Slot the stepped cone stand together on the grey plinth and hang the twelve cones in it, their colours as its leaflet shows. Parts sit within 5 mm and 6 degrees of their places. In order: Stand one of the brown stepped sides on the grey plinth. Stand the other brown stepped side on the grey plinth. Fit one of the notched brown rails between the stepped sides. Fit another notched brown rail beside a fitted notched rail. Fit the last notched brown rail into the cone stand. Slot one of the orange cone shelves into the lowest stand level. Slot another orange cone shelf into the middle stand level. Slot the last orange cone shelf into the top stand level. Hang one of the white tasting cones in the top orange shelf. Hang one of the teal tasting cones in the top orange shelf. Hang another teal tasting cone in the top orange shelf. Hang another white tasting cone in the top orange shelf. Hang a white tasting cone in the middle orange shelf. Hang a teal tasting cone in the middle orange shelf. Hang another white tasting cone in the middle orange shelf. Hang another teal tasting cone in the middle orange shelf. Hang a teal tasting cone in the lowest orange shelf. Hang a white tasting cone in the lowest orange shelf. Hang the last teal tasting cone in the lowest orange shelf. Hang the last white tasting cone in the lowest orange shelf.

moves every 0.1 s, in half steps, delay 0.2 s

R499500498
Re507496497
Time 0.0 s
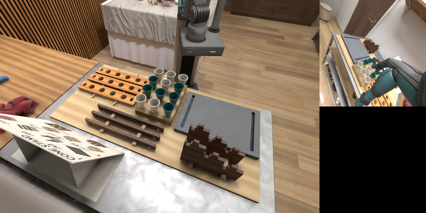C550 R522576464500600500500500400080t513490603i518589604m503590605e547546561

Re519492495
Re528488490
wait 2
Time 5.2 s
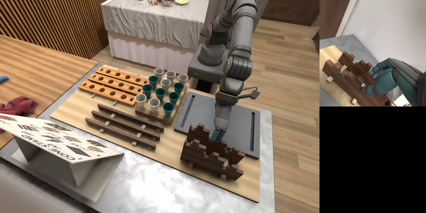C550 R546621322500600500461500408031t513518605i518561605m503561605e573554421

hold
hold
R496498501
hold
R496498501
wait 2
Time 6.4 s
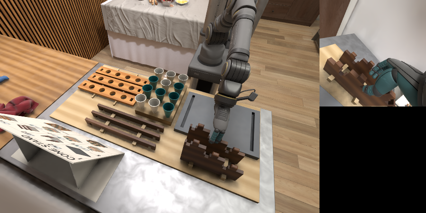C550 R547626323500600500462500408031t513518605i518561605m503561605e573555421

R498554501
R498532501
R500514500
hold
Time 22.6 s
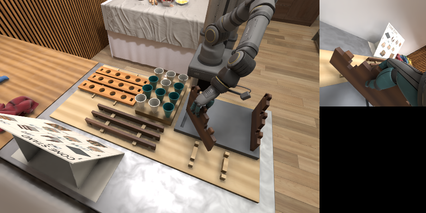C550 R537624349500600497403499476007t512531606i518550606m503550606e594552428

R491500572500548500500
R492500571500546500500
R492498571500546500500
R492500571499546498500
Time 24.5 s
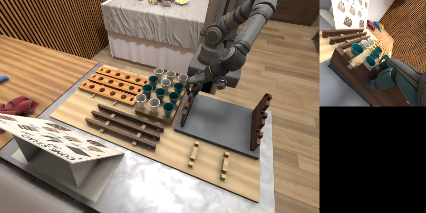C550 R535630377500600494407502537007t512531606i518550606m503550606e599551433

R502510510
R503504514
R504502511502500499500
R500504504506500498500
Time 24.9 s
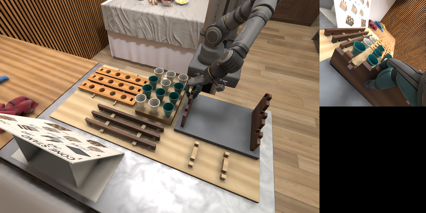C550 R535632377500600494407502535007t512531606i518550606m503550606e600552433

R497510497509500497500
R495514491
R495516491505500496500
R495514493
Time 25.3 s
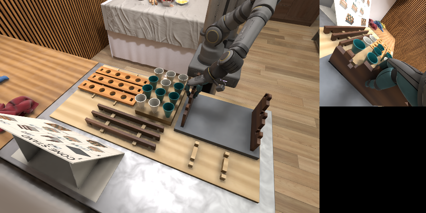C550 R535634378501600497407502536007t512531606i518550606m503550606e599553431

R496512495
hold
hold
hold
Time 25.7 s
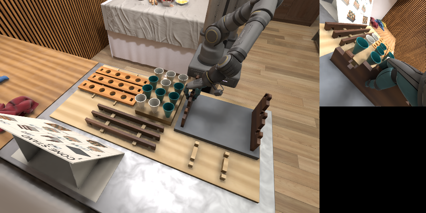C550 R535636377502600498407503536007t512531606i518550606m503550606e599554429

Rt501503499i500495499m500496499
R498500501t500499500i500499500m500499500
R498498501i500501500m500501500
Rt500500499i500502500m500503500
Rt500499500i500503500m500503500
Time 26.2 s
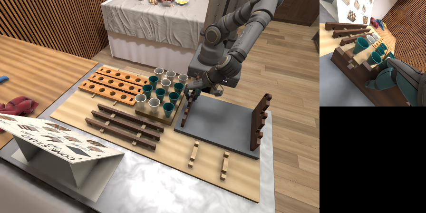C550 R535636377502600498407503536009t512528606i518550606m502550606e599554429

R497494499t500498500i500503500m500503500
R497474499t500491499i500507499m500507499
R497448499
R499418498500496500500t500494499i500504499m501504500
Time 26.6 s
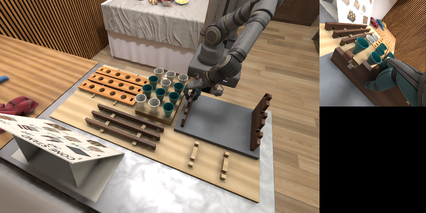C550 R535636377502600498407503536014t512527606i518554606m502554606e599553429

R499400496500492500500t500498500i500501500
R499412492501480502500m501499500
R497438486501468502500
R497466482501458502500
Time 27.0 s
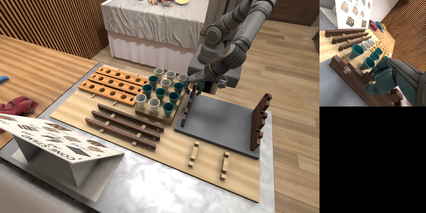C550 R535621376502600498406503533026t512520605i518559605m503559605e596548436

R499478479500456500500
R499486481500456500500
R499490481500456500500
R497492482501456502500
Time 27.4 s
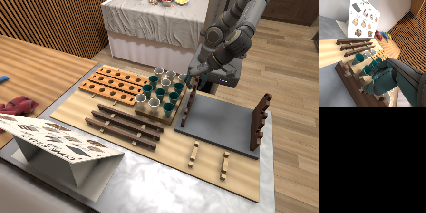C550 R535615373502600499400502509025t512520605i518558605m504558605e593544442

R499492479501454502500
R499494479501454502500
R499494481500456500500
R499494481500456500500
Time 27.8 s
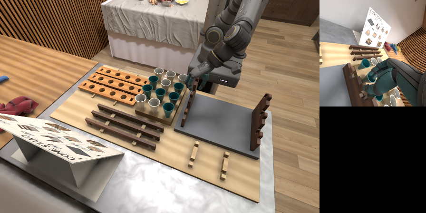C550 R535613370501600500402501482025t512520605i518558605m504558605e588541446

R499494481500456500500
R497496482498456501500
R497500482498460501500
R499508485498466501500
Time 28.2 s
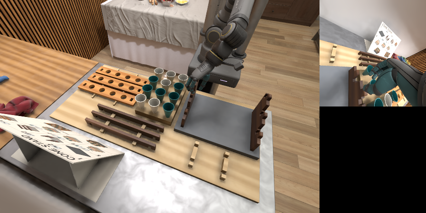C550 R535612366501600501410501456025t512520605i518558605m504558605e582539450

R498514488501476502500
R500512494500486500500
hold
hold
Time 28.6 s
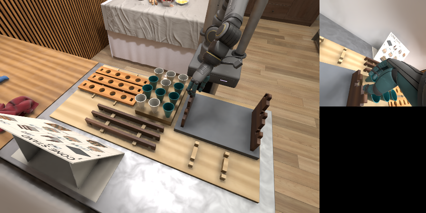C550 R535614364500600500421500439025t512520605i518558605m504558605e579539451

hold
R497500499 B500495500
B500484500
B501470500
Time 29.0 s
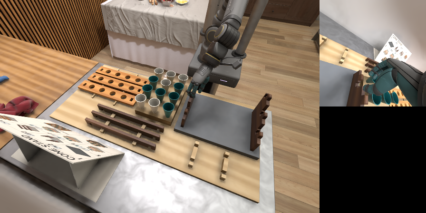C550 R535614364500600500421500438025t512520605i518558605m504558605e579539451

R493500503 B501465500
B501472500
B501487500
hold
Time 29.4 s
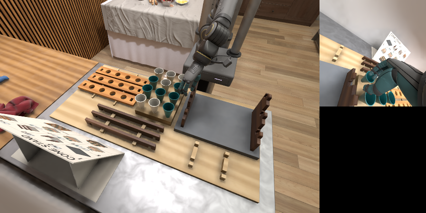C550 R523614368501600500421500438025t512520605i518558605m504558605e568539455

hold
hold
hold
hold
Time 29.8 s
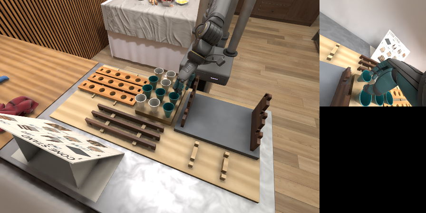C550 R523614368500600500421500438025t512520605i518558605m504558605e567539455

hold
R485482495501498502500
R467470487503494503500
R436486473504486505500
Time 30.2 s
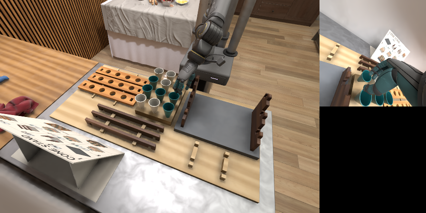C550 R522614368500600500422500438025t512520605i518558605m504558605e567539455

R411518461505480509500
R391544453506476511500
R381554450508474510500
R379558451508474510500
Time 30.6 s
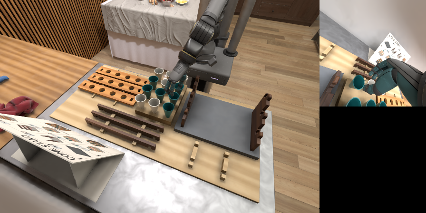C550 R509614362495600503428499430025t512520605i518558605m504558605e567542444

R380558453506474511500
R382558452506474511500
R384556452506474511500
R384556452506474511500
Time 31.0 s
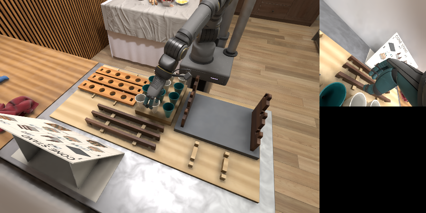C550 R488624354489599507440499420025t512520605i518558605m504558605e554551430

R384556452507474512500
R384556452507474512500
R391554453506474511500
R416552465503480507500
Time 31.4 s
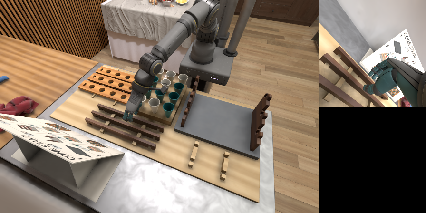C550 R467634346481598510453500412025t512520605i518558605m504558605e537566421

R445548480502486506500
R475532490
hold
hold
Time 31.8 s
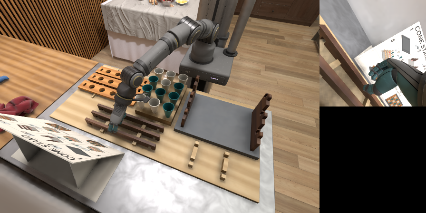C550 R455642342477597510462501407025t512520605i518558605m504558605e526581419

hold
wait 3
R501498497
hold
hold
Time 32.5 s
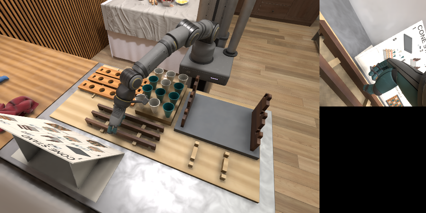C550 R455643341476597510462500407025t512520605i518558605m504558605e526582418

hold
R500520500
R500540500498500501500
R500552500
R499548498
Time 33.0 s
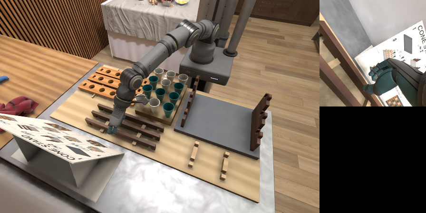C550 R455644341476597510462500407025t512520605i518558605m504558605e526583418

R499532498
hold
hold
hold
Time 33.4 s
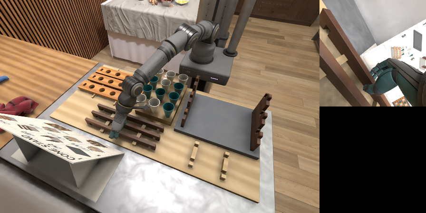C550 R455652340476597509462500407025t512520605i518558605m504558605e525586417

Rt500508500i500494500m500494501
Rt500511499i500495500m500494500
Rt500512499i500495500m500493499
Rt501512498i500493499m500492498
R500498500t501514497i500493499m500492498
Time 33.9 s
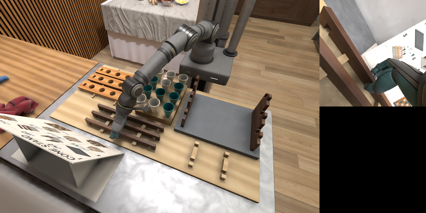C550 R455652341476597509462500407014t512527605i518554606m504553606e525586417

Rt502516496i500493499m500492498
Rt502517495i499493499m500491497
Rt501517495i499492498
Rt501518494i499492497
